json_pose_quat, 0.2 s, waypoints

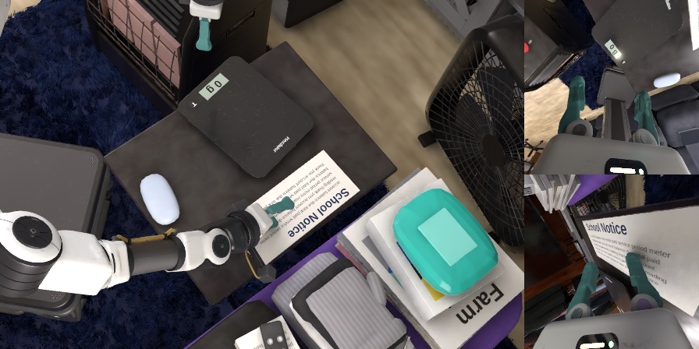R 640 -41 690, 57 59 -57, -40 -42 -82, 40. L 473 204 886, 0 0 -100, 0 -100 0, 72. Camera 592 -464 1929, 1 37 -93, 99 15 7
{"right": {"position": [0.640, -0.041, 0.690], "rotation": [0.428, -0.823, 0.331, -0.172], "gripper": 0.040}, "left": {"position": [0.473, 0.204, 0.886], "rotation": [0.000, 1.000, 0.000, -0.001], "gripper": 0.072}}

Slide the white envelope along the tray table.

{"right": {"position": [0.638, -0.043, 0.684]}, "left": {"position": [0.473, 0.205, 0.887], "rotation": [0.000, 1.000, 0.000, 0.000]}}
